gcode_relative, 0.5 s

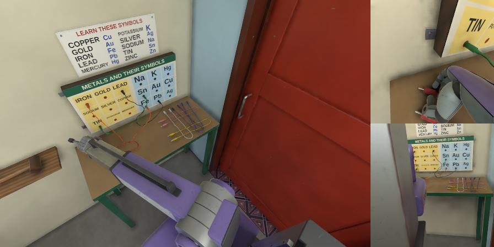R 809 134 -1, 27 38 -89, 58 -80 -16, 6, tips 18 29 104, 18 65 104, 6 36 87, -8 31 78, -18 32 70. Base. Camera 13 117 855, 48 -46 -74, -69 -72 0

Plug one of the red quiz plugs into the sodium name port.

G91 G1 X-0.1 Y-0.9 Z-5.8 A0.0 B0.0 C0.0 S0.0
M100 (thumb) -0.1 4.5 -0.1
M100 (index) 1.3 -6.5 -0.9
